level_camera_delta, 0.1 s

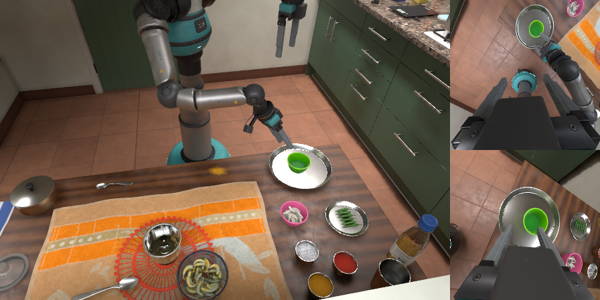R 204 714 788, 52 85 -4, 41 -29 -86, 54. L 186 416 900, 0 100 0, -58 0 -82, 80. Camera 815, -1 69 72, 100 1 0

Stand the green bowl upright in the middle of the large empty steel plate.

R484474501501500500518 L500500500
